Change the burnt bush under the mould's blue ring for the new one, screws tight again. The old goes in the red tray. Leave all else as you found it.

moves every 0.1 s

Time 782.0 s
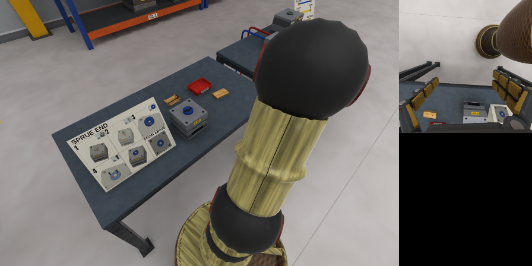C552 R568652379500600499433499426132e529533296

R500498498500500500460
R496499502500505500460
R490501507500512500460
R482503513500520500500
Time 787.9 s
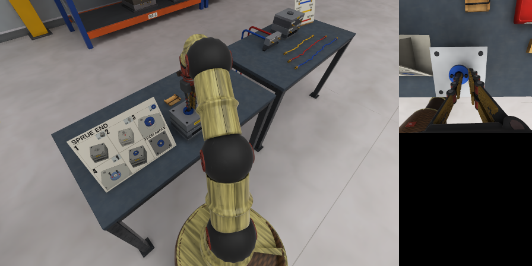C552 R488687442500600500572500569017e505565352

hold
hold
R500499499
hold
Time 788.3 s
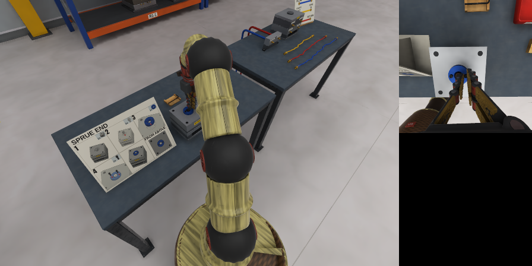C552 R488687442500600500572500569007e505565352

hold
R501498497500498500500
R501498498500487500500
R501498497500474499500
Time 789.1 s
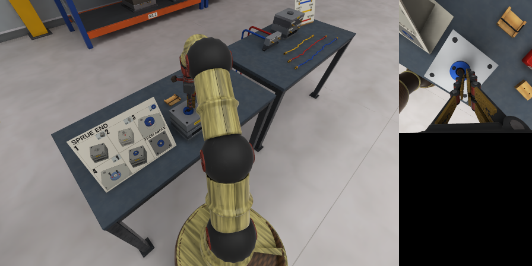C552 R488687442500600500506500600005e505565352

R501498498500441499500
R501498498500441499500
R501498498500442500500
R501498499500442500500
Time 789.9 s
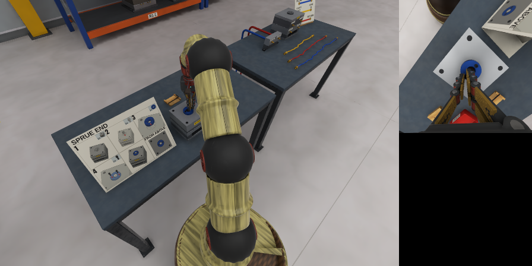C552 R489687442500600500400500507005e505565352

R500498498500441500500
R500498498500441500500
R499498498500441500500
R499498498500442500500
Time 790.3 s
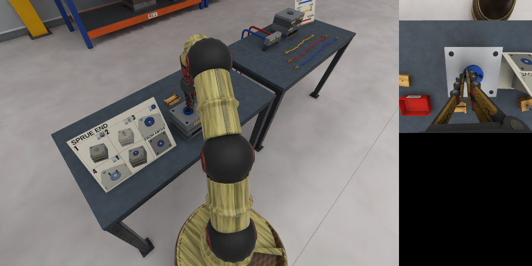C552 R489687442500600500436500423005e505566352

R499498497500442499500
R499498497501441499500
R499498497500441500500
R500498497500441500500
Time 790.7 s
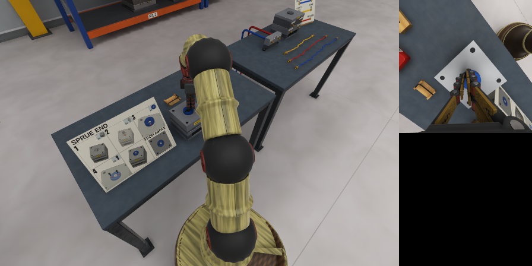C552 R488687443500600501513500401005e505566352

R500498497500441500500
R500498497500441500500
R500498496500442499500
R500498496500445499500
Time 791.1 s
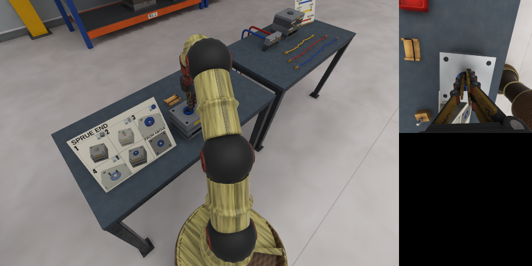C552 R488687442500600500582501443005e505565351

R500498497500464499500
hold
hold
hold
R500498498500500500500
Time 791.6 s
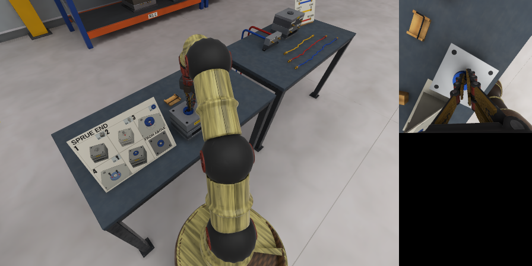C552 R488687442500600500596500472005e505565351

hold
hold
hold
R500498498500501500510
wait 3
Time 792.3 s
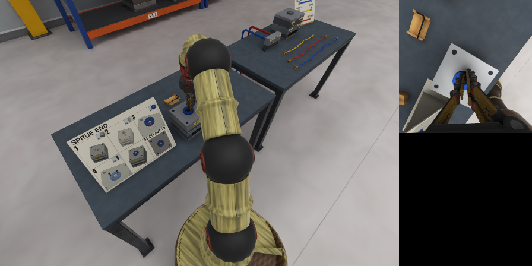C552 R488687442500600501596500472006e505566352

hold
hold
R500498499500509500500
R501497499500530501500
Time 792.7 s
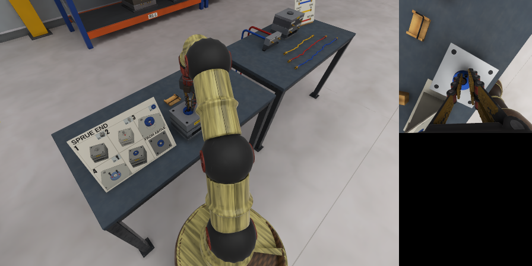C552 R488687442500600500595500468016e505566352

R501497499500549501500
R501496499500558500500
R501497499500559500500
R500497499500559500500
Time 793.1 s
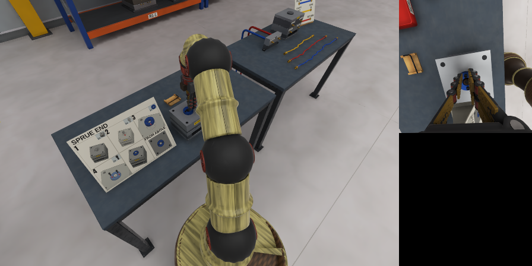C552 R488686442500600500557500418016e505565352

R501498498500559500500
R501498498500559500500
R501498498500558501500
R501498499500558501500
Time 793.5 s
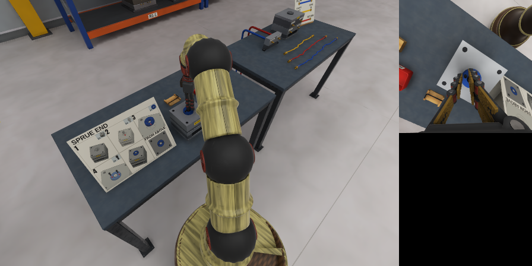C552 R489687442500600500477500403016e505565352

R501498499500559500500
R500498498500559500500
R500498498500559500500
R500498497500559500500
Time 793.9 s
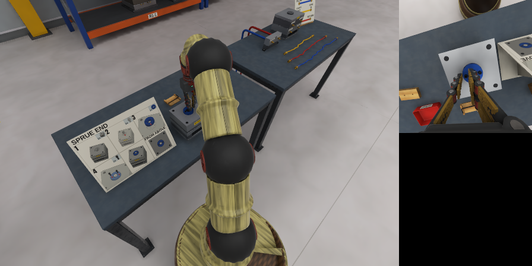C552 R489686442500600500408500461016e505565352

R500498498500559500500
R500498498500558501500
R500498498500558501500
R501498498500559500500
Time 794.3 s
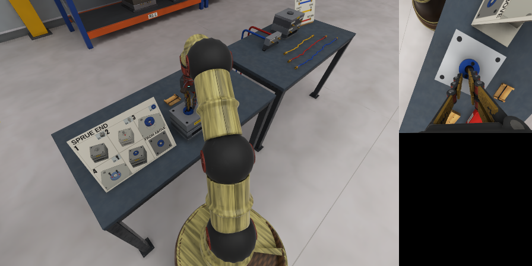C552 R489687442500600500409500542016e506565352

R500498498500559500500
R499498498500559500500
R499498498500559500500
R500498498500559500500
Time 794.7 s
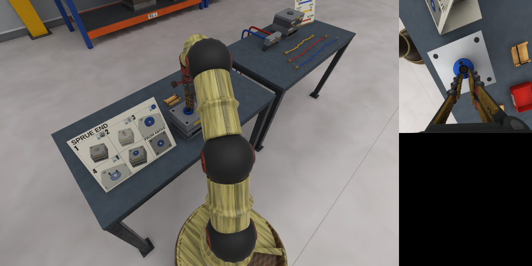C552 R488686442500600500470500596016e505566352

R500498498501558500500
R500499498501558500500
R499499498500555501500
R499500499500546501500
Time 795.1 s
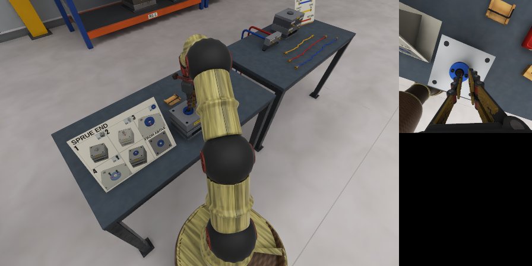C552 R488687442500600500549500587016e505565352

R500500499500532500484
R500500499500516500500
R500499498
hold
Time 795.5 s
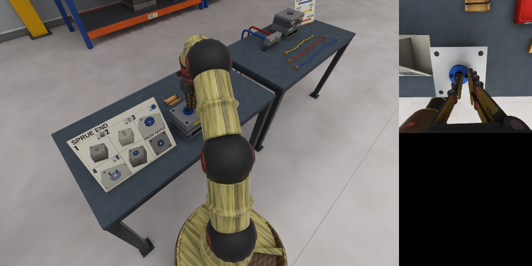C552 R488687442500600500572501569011e505566352

hold
hold
hold
hold
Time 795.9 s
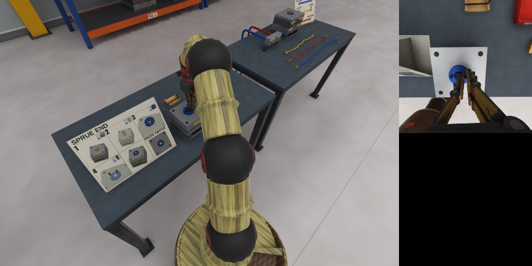C552 R488687442500600500572500569005e505566351

R501499498500495500500
R501499498500483500500
R501499498500469499500
R501499498500455499500
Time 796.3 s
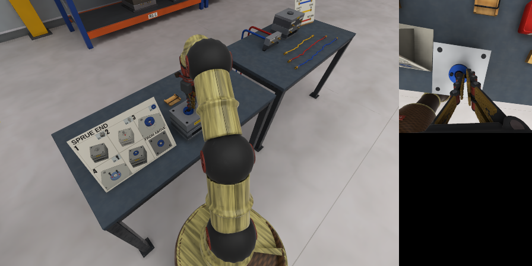C552 R488687442500600500555500583005e505566352

R501499498500446500500
R501499498500442500500
R501499498500441500500
R501499498500441499500
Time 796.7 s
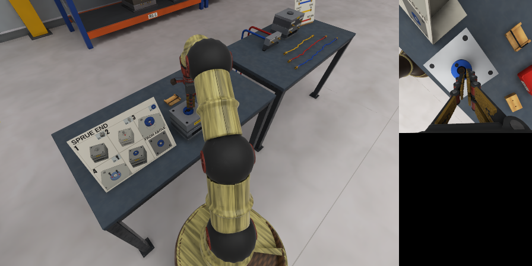C552 R488687442499600500479500598005e505566352

R501499498500441499500
R501499498500441499500
R501499499500441500500
R500499499500442499500
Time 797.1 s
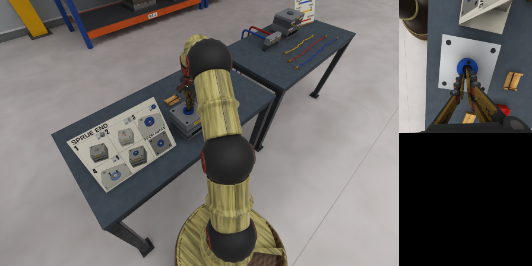C552 R489687442499600500413499550005e506566352

R500499499500442499500
R500499498500441499500
R500499498500441500500
R500499498500441500500
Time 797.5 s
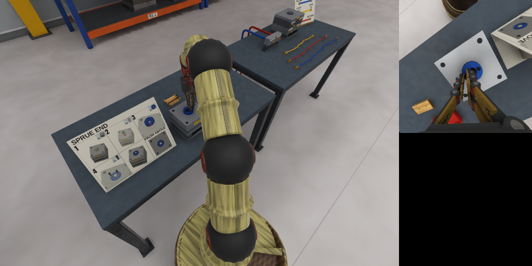C552 R489687442500600500405500470005e505566352

R499499498500441499500
R499499498500441499500
R499499498500441499500
R499499497500441500500
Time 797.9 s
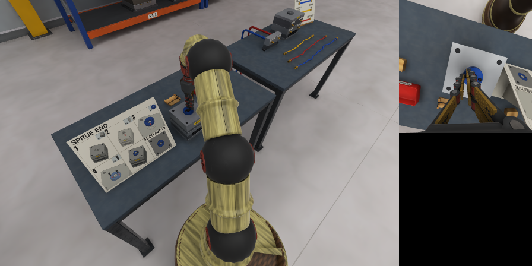C552 R488687443500600500458500409005e505566352

R499499497500441500500
R500499497500442500500
R500499497500442499500
R500499497500441499500
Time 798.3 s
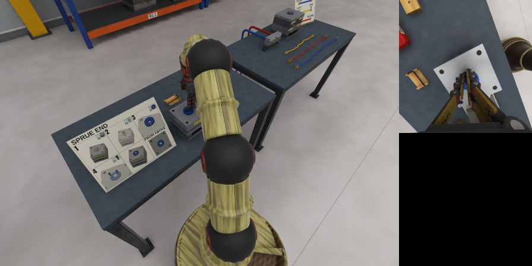C552 R488687443500600500539500408005e505566352

R500499497500441500500
R500499496500441500500
R500499496500450500500
R500499497500471499500
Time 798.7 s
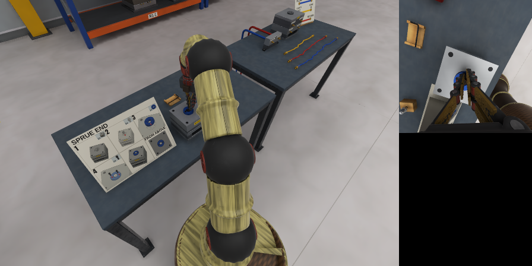C552 R488687442500600500593501464005e505566351

hold
hold
R500498498500500500500
hold
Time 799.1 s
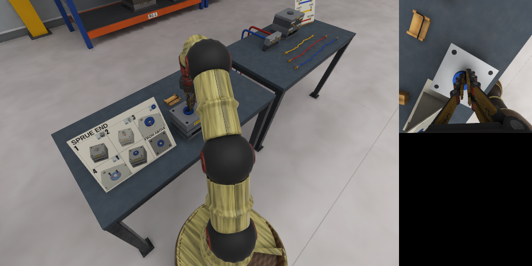C552 R488687442500600500596500472005e505566351

hold
hold
R500498498500500500500
hold
hold
hold
hold
R500498498500501500510
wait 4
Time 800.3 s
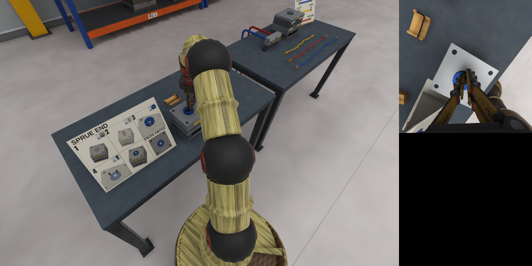C552 R488687442500600500596500473005e505566351

hold
hold
hold
R500498499
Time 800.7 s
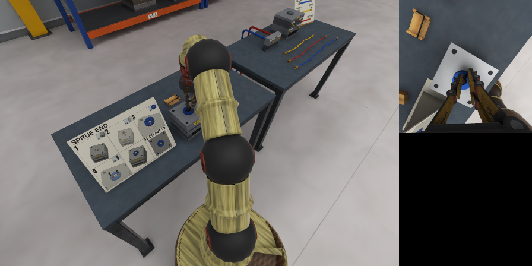C552 R488687442500600500596500473016e505566352

hold
R500498499500511500500
R501497499500533501500
R501496498500551501500
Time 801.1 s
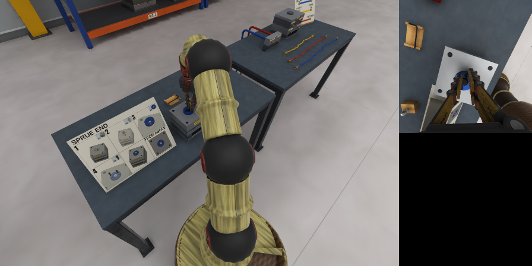C552 R488687442500600500584500446016e505566352

R501496498500558500500
R500497498500559500500
R500498499500559500500
R501498499500559500500
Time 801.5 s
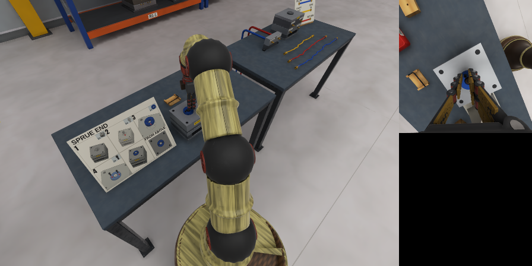C552 R488686442500600500516500401016e505566352

R501498499500559500500
R501498499500558500500
R501498498500558500500
R501498498500559501500
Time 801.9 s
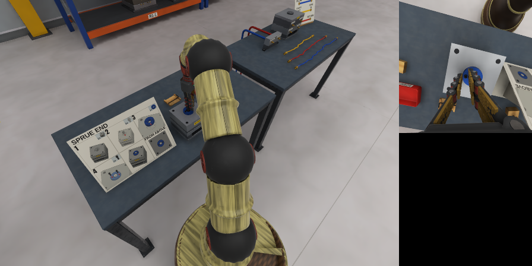C552 R489686442500600500438500421016e505566352

R500498498500559501500
R500498498500559500500
R500498498500559500500
R500498498500559500500
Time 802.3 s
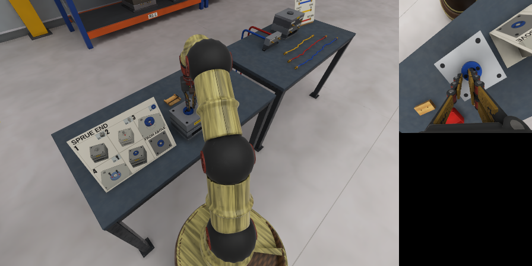C552 R489686442500600500400500494016e505566351

R501498498500558500500
R501498498500558500500
R500498498500559501500
R499498498500559501500
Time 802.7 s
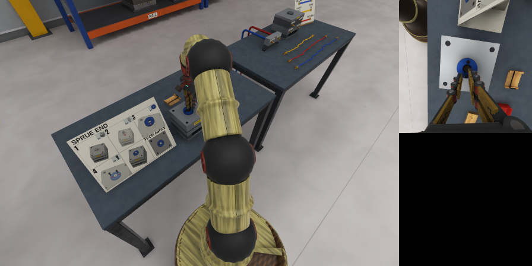C552 R489686442500600500428500570016e505566351

R500498498500559500500
R500498498500559500500
R499498498500559500500
R499498498500558500500
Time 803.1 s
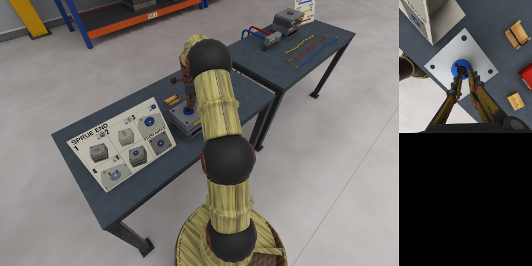C552 R488686442500600500503500600016e505566351

R499498498500558500500
R500499499501554500500
R500500499501545500500
R500500498500531500484
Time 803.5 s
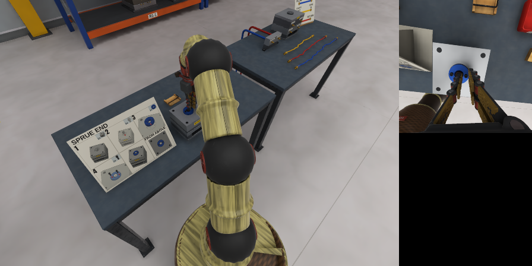C552 R488687442500600500567500574016e505566351

R500499498500515500500
hold
hold
hold
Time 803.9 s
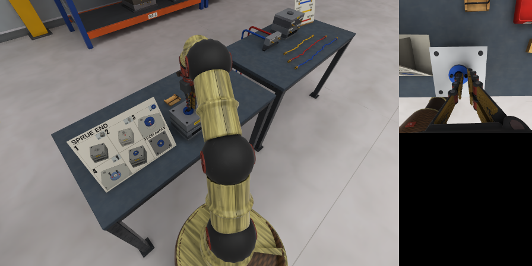C552 R488687442500600500572500569009e505566351

hold
hold
hold
R501499498500494500500
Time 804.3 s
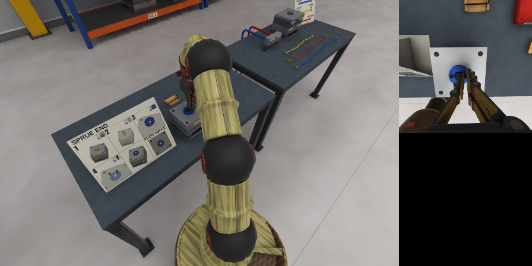C552 R488687442500600500572500569005e505566351

R501499498500482500500
R501499498500467500500
R501499498500454500500
R501499498500445500500
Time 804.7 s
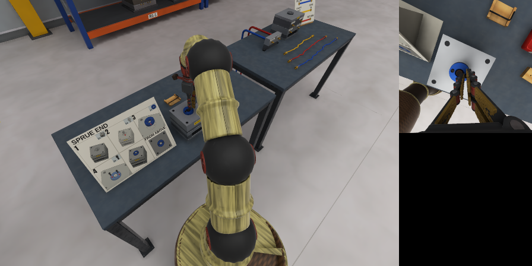C552 R488687442500600501538500592005e505566351

R501499498500442499500
R501499498500441499500
R501499498500441499500
R501499498499441500500
